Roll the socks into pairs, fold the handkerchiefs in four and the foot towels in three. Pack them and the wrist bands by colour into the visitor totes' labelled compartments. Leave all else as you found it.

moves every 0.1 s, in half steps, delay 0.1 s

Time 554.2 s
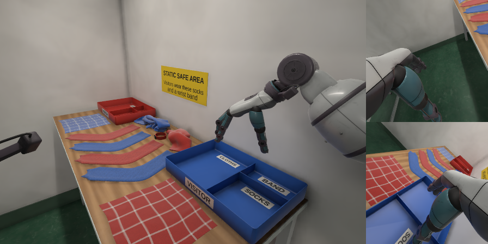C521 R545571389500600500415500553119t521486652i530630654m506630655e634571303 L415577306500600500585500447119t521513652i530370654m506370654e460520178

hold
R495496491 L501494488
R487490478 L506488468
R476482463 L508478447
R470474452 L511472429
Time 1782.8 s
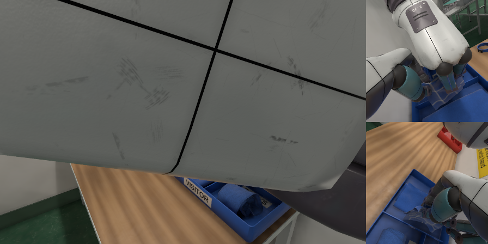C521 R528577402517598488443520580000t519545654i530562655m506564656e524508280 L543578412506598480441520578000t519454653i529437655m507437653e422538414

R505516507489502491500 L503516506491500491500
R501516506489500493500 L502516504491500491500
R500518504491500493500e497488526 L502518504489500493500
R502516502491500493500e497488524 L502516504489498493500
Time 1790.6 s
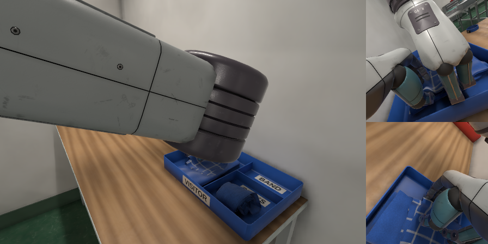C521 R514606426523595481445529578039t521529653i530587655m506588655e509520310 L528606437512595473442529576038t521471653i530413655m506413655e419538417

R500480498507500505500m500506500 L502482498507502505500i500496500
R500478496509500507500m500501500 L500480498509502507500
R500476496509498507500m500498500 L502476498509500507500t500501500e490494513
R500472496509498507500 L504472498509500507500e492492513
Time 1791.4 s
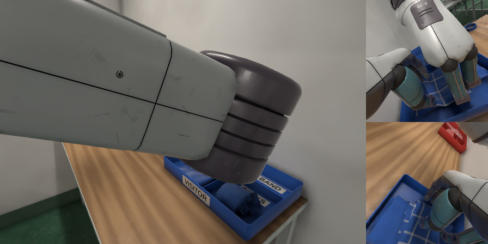C521 R513595425515599493443514581047t521524654i530592655m506592654e514520299 L529596437502599484441514580048t521476653i530408655m506408655e418536420

R501464490509498505500 L508462497505500507500
R499466492508500503500e515490474 L506464497505502509500
R499468492506500503500e515488478 L507466495505502507500
R501470492506500503500e511490479 L506470497505500505500
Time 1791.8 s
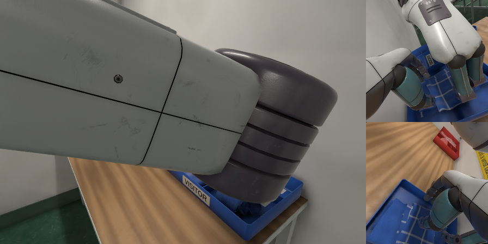C521 R513587424513599500442508581047t521524654i530592655m506592654e517518293 L530588436496599488441507580048t521476653i530408655m506408655e420532421

R501478494505500505500 L504478497503500504500
R502482496504500502500 L504482498502500504500
L502492498
R500498500
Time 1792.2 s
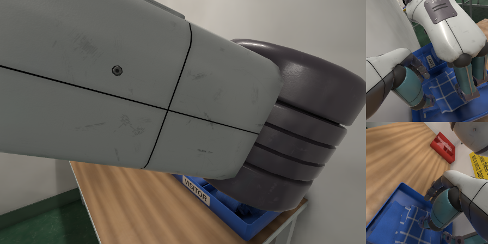C521 R513583422511599503442504581047t521524654i530592655m506592654e518517291 L531583436494599491441504580048t521476653i530408655m506408655e421530421

hold
hold
hold
hold
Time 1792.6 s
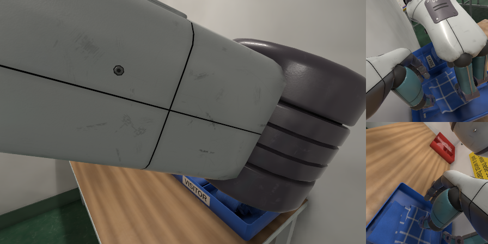C521 R513583423511599503442504581047t521524654i530592655m506592654e518517291 L531583436494599491441504580048t521476653i530408655m506408655e421530421

hold
hold
L502500500
hold
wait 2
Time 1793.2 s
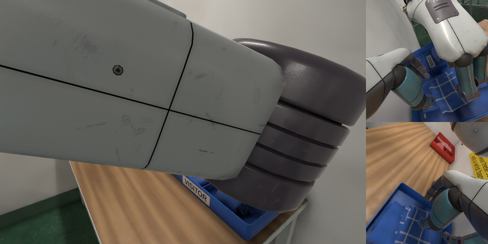C521 R513583423511599503442504581047t521524654i530592655m506592654e518517291 L531583436494599491441504580048t521476653i530408655m506408655e421530421

R496496479504500498500t500499500i500501500m500501500 L489490511502500500500t500501500i500499500m500499500
R493490457506498499500t500495500i500505500m500504500 L475480523t500505500i500495500m500495500
R492486433508500497500t500492500i500508500m500507500 L462470534504498502500t500508500i500492500m500492500
R490486420508500497500t500489500i500510500m500510500 L455466537504496502500t500510500i500490500m500490500
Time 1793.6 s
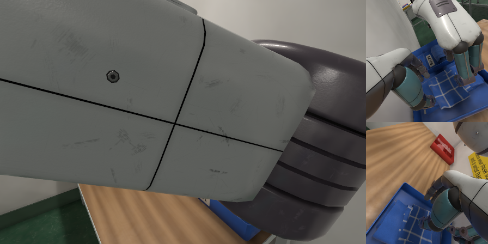C521 R512581415512599507441502581056t521520654i530596655m506596654e521518280 L527580440493599492440502580057t521480653i530403655m506403655e417530425

R491492410509500495500t500489500i500510500m500511500e519496397 L445466538504494502500t500511500i500490500m500489500
R493496407507500495500t500489500i500511500m500511500e515492395 L439468537504490500500t500511500i500489500m500489500
R495502407504502497500t500491500i500509500m500508500e511494397 L433472534504488498500t500509500i500492500m500492500
R495506407504504497500i500505500 L428476532502486498500e411522540
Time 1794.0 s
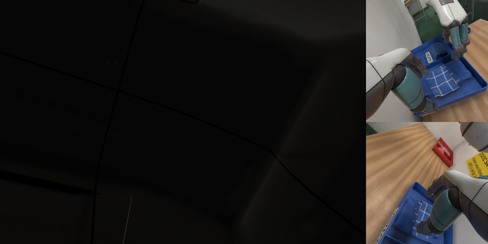C521 R511580396517598512442500582083t521507654i530610655m506610654e523517258 L515573448494600496435499576083t521493653i530390655m506390655e403534432

R495510405504502497500 L424482527502484498500
R497506405504502497500 L422480525502480496500
R497508405502502496500 L423480521502480496500
R497510405502504496500 L421484521502480496500
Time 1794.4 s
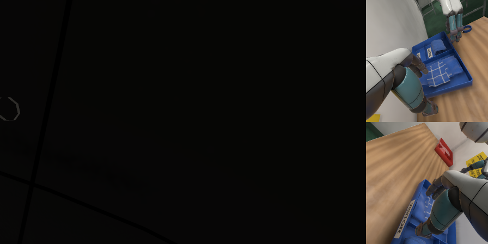C521 R510581377520597515444499583087t521504654i530611655m506611654e522516237 L499569453497600498426499567086t521496653i530389655m506389655e382539439

R497508405502504496500 L423482519502482496500
R497510405504502497500 L422486515502482496500
R495514407504502497500e477478405 L423488505502482496500
R495518409502504496500e475476410 L420490496502482498500
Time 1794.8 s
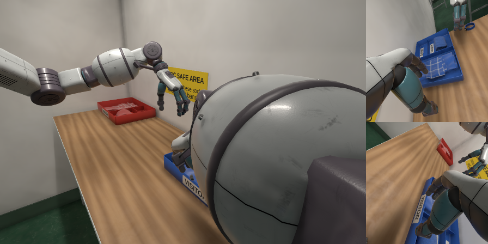C521 R509584357524595518446498584087t521504654i530611655m506611654e518513216 L483565456500600500417500556086t521496653i530389655m506389655e361542442

R491526412502504498500 L421492486500482500500
R486534414502502498500 L422492478498482500500
R484542415502502498500 L423496472498482502500
R484542419502502498500 L424496475498482502500
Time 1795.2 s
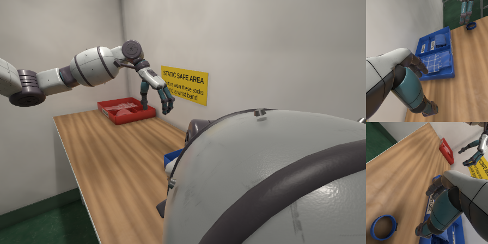C521 R506590339526594519448497585087t521504654i530611655m506611654e511509199 L466563452500600501410500544086t521496653i530389655m506389655e341542442

R485540428502502498500 L430494477500484500500
R485536438 L438498478498486500500
R490528452500502500500 L452498484498490502500
R494520465500502500500 L465500490498492502500
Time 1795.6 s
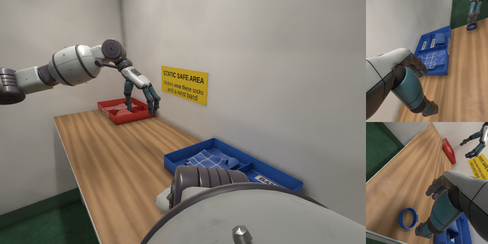C521 R503597326528594520449496586087t521504654i530611655m506611654e505506188 L453562448500600501406500535086t521496653i530389655m506389655e324540441

R498512480 L484500496
L496500498
R500502500
hold
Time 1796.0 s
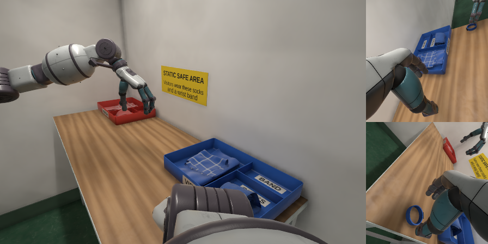C521 R503599323528594520449496586087t521504654i530611655m506611654e504505186 L451562447500600500406500533086t521496653i530389655m506389655e321539440

hold
hold
hold
hold
hold
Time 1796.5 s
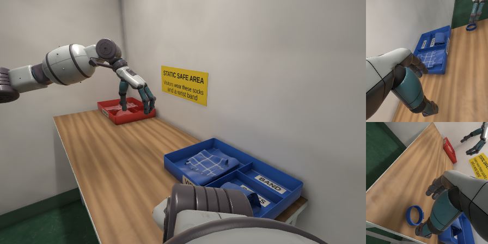C521 R503599323528594520449496586087t521504654i530611655m506611654e504505186 L451562447500600500406500533086t521496653i530389655m506389655e322539440

R502498500
hold
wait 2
R502508502t500501500i500498500m500498500
R504516502i500499500m500499500
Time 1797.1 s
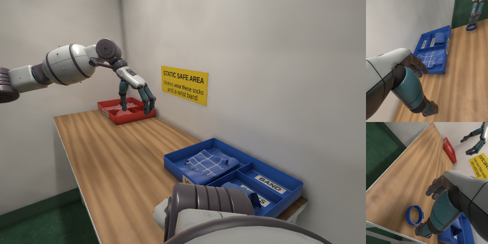C521 R504599323528594520449496586086t521504654i530611655m506611654e504506187 L451562447500600500406500533086t521496653i530389655m506389655e322539441

R505524505t501510500i500494500m500496500
R509530505t500501500i500499500m500499500
R509534505t500502500i500498500m500498500
R510534503t500497500i500502500m500501500
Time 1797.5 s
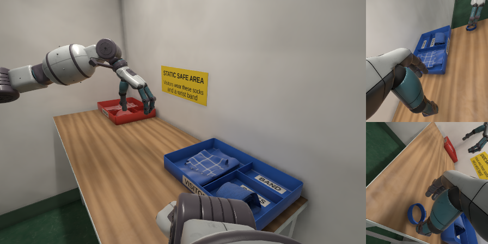C521 R505605324527594520449496586080t522508654i530608655m506608654e504509189 L451562447500600500406500533086t521496653i530389655m506389655e322539440

R509532505
R507530505
R506524503
R504518500
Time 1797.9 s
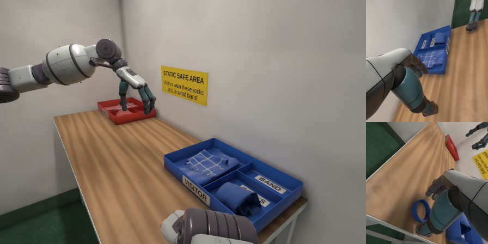C521 R507611325527594520449496586082t522507654i530609655m506609654e505512191 L451562447500600500406500533086t521496653i530389655m506389655e322539441

hold
hold
hold
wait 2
R500502502
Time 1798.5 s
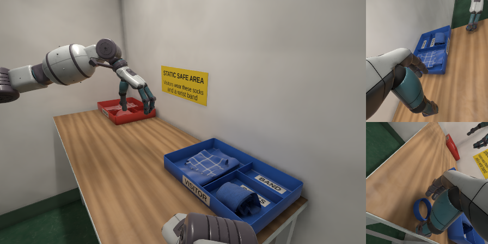C521 R507612325527594520449496586082t522507654i530609655m506609654e505512192 L451562447500600500406500533086t521496653i530389655m506389655e322539440

R500506502
R500508500
R502510500e503498504
R502508500
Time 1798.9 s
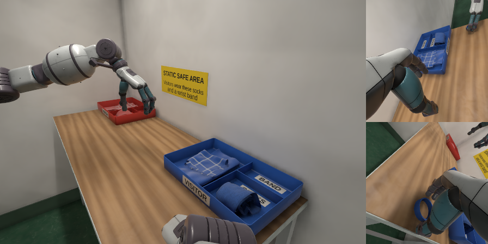C521 R507614325527594520449496586082t522507654i530609655m506609654e505513192 L451562447500600500406500533086t521496653i530389655m506389655e322539440

hold
hold
R500502500
Rt500500499
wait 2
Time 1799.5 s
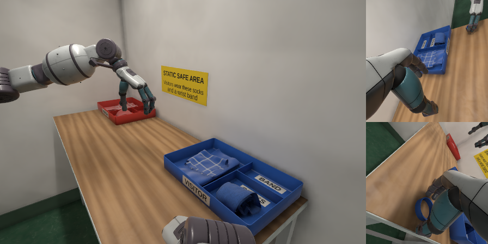C521 R507615325528594520449497586082t521507653i530609655m506609654e505513193 L451562447500600500406500533086t521496653i530389655m506389655e322539440

hold
Rt500505500i500498500m500496500
Rt500508501i500494500m500493500
Rt500511501i500491500m500490500
R500500500t500512500i500490500m500490500
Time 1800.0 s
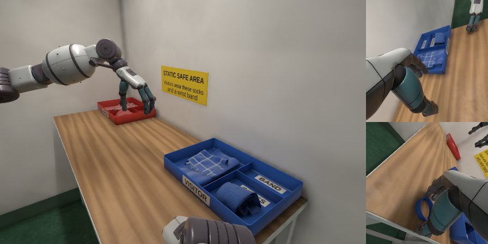C521 R507615325528594520449497586073t521511653i530605655m506604654e505513193 L451562447500600500406500533086t521496653i530389655m506389655e322539440

Rt501510500i500490500m500490500
Rt501507500i500495500m500495500
Rt501498500i500499500m501500500
Rt501502499i500498499m500500499
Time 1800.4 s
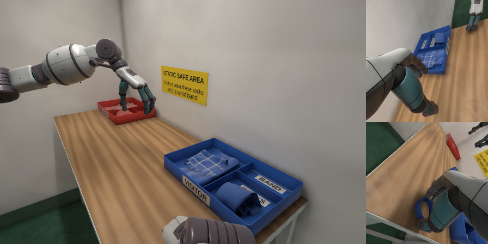C521 R507614325528594520449497586057t521519653i530597655m506596654e505513193 L451562447500600500406500533086t521496653i530389655m506389655e322539440

Rt501506499i500496499m500498499
Rt501509499i500495499
hold
Rt500509499i500493500m500496500
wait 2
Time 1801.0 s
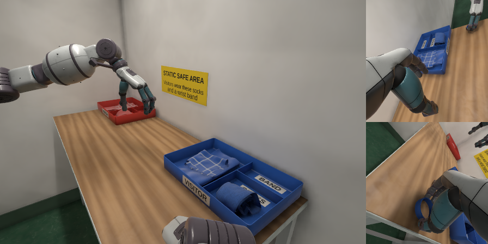C521 R507614325527594520449496586054t521520653i530595655m506594654e505513193 L451562447500600500406500533086t521496653i530389655m506389655e322539440

hold
hold
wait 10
R502482502
R503462504
